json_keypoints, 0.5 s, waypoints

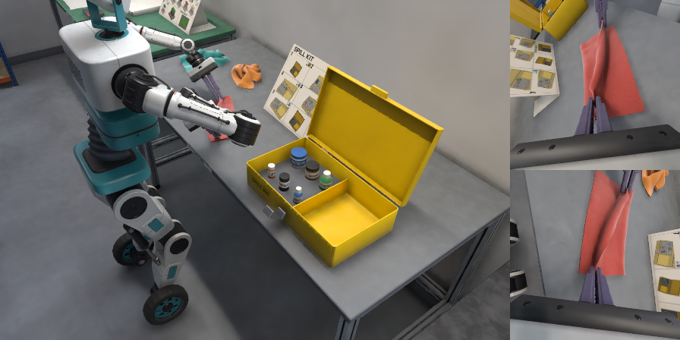R 357 -89 34, 49 16 -85, 85 -29 44, 3. L 502 137 37, 15 -70 -69, -83 29 -47, 7. Base. Camera -256 -1285 994, 42 63 -65, 83 -56 -1
{"right": {"points": [298.0, -107.7, 136.6, 347.5, -85.3, 29.0, 367.1, -92.0, 39.1]}, "left": {"points": [483.6, 221.2, 119.9, 490.7, 140.5, 30.3, 513.0, 132.9, 42.9]}, "base": [0.0, 0.0, 0.000]}

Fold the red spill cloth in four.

{"right": {"points": [291.9, -106.2, 158.1, 320.0, -76.5, 43.4, 357.7, -89.3, 57.0]}, "left": {"points": [438.6, 240.4, 132.4, 436.4, 163.3, 37.4, 476.3, 149.6, 59.6]}, "base": [0.1, 0.1, 0.000]}
